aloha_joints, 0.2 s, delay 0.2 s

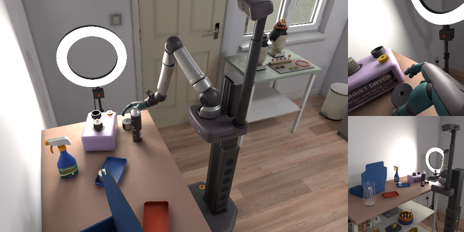R joints 62 49 8 119 127 51 -106, 466 -265 1069, 68 47 -56, 57 -82 0, 87, tips 15 -4 125, 24 98 125, 6 98 125, -10 40 62, -22 40 56. Torso joints 873. Base. Camera 736 1144 2120, -30 -75 -59, -93 36 2
[1.079, 0.863, 0.136, 2.084, 2.221, 0.899, -1.857, 0.91, 0.015, -0.004, 0.125, 0.024, 0.098, 0.125, 0.006, 0.098, 0.125, -0.010, 0.040, 0.062, -0.022, 0.040, 0.056, 0.873, 0.000, 0.000, 0.000]

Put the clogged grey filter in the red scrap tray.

[1.045, 0.664, 0.223, 2.010, 2.006, 0.723, -1.549, 0.90, 0.015, -0.004, 0.125, 0.024, 0.098, 0.125, 0.006, 0.098, 0.125, -0.010, 0.040, 0.064, -0.022, 0.040, 0.058, 0.873, 0.000, 0.000, 0.000]
